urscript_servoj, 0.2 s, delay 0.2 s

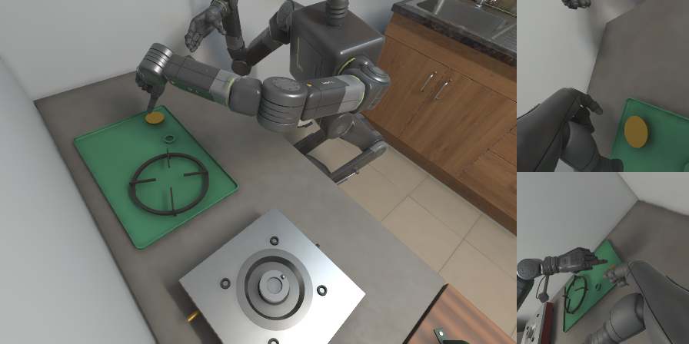R joints 32 30 23 140 79 -90 94, 409 -182 1022, 14 98 -16, 94 -18 -29, 96, tips 15 -12 123, 21 106 124, 4 106 125, -13 107 122, -28 104 102. L joints 112 15 -100 65 128 -51 -72, 627 -53 916, 38 -12 -92, 25 97 -3, 50, tips 15 -2 124, 15 -91 126, 6 -43 74, -10 -40 66, -21 -39 59. Torso joints 170. Camera 641 677 1456, -31 -53 -79, -91 40 10
servoj([0.5613, 0.5231, 0.3953, 2.4436, 1.3742, -1.5708, 1.6452]) # right
rq_move(0) # right
set_thumb([0.015, -0.012, 0.123]) # right
set_index([0.021, 0.106, 0.124]) # right
set_middle([0.004, 0.106, 0.125]) # right
set_ring([-0.013, 0.107, 0.122]) # right
set_little([-0.028, 0.104, 0.102]) # right
servoj([1.9555, 0.2586, -1.7368, 1.1388, 2.2306, -0.8838, -1.2603]) # left
rq_move(122) # left
set_thumb([0.015, -0.002, 0.124]) # left
set_index([0.015, -0.091, 0.126]) # left
set_middle([0.006, -0.043, 0.074]) # left
set_ring([-0.010, -0.040, 0.066]) # left
set_little([-0.021, -0.039, 0.059]) # left
set_torso([0.170])

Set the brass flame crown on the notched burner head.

servoj([1.9251, 0.2174, -1.7632, 1.1280, 2.1746, -0.8392, -1.2334]) # left
rq_move(123) # left
set_thumb([0.015, -0.003, 0.124]) # left
